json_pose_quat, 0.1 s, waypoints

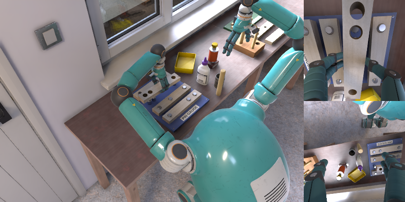R 305 -317 339, 0 0 -100, 0 100 0, 126, tips 0 -75 146, 12 74 147, -12 74 147. L 517 -12 98, 0 0 -100, 100 4 0, 44, tips 0 31 145, 12 -30 146, -12 -30 146. Base. Camera -267 571 1095, 55 -37 -75, -60 -80 -5
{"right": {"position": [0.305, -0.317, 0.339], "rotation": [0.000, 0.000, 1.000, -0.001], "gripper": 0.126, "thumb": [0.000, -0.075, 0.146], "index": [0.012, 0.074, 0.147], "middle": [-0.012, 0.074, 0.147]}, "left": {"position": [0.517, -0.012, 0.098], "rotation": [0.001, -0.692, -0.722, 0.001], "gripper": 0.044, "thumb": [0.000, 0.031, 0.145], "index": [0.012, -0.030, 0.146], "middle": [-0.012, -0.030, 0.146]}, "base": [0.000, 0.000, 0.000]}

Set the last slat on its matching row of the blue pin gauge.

{"right": {"rotation": [0.000, 0.000, 1.000, 0.000]}, "left": {"position": [0.525, -0.027, 0.092], "rotation": [0.001, -0.667, -0.745, 0.001], "gripper": 0.029, "thumb": [0.000, 0.004, 0.136], "index": [0.012, -0.009, 0.140], "middle": [-0.012, -0.009, 0.140]}}
